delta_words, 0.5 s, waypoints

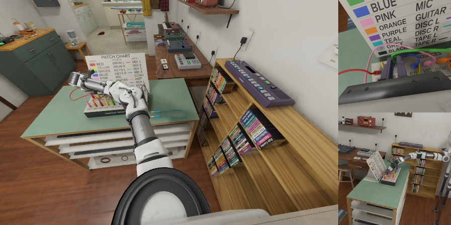R -478 487 640, -9 76 64, 99 0 13, 13. Base. Camera 1357, 0 75 66, 100 0 0

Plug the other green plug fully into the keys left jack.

R right 8 up 1 near 12 tipaway 0 close 13 B500500500
